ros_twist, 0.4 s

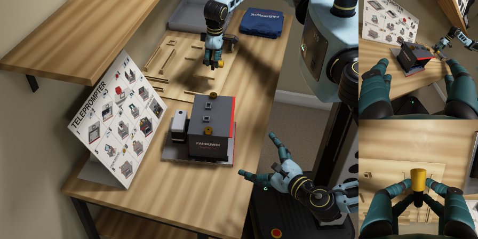R 390 -268 149, 3 -1 -100, 30 95 0, 21, tips 18 -18 130, 19 19 130, -19 15 131, -19 -15 130. L 314 291 214, 48 -85 -20, -68 -51 53, 112, tips 19 66 131, 19 -66 131, -19 -66 131, -19 66 131. Base. Camera 521 958 1024, 1 -72 -69, -100 3 -5

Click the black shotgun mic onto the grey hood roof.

right_twist: {linear: {x: 0.040, y: 0.163, z: 0.049}, angular: {x: 0.00, y: 0.03, z: 0.06}}
right_gripper: {position: 0.007}
right_thumb: {thumb_x: 0.000, thumb_y: 0.000, thumb_z: 0.000}
right_index: {index_x: 0.000, index_y: -0.003, index_z: -0.001}
right_middle: {middle_x: 0.000, middle_y: 0.000, middle_z: 0.000}
right_ring: {ring_x: 0.000, ring_y: 0.000, ring_z: 0.000}
left_twist: {linear: {x: 0.001, y: 0.001, z: 0.000}, angular: {x: 0.00, y: 0.00, z: 0.00}}
left_gripper: {position: 0.112}
left_thumb: {thumb_x: 0.000, thumb_y: 0.000, thumb_z: 0.000}
left_index: {index_x: 0.000, index_y: 0.000, index_z: 0.000}
left_middle: {middle_x: 0.000, middle_y: 0.000, middle_z: 0.000}
left_ring: {ring_x: 0.000, ring_y: 0.000, ring_z: 0.000}
cmd_vel: {linear: {x: 0.000, y: 0.000}, angular: {z: 0.000}}
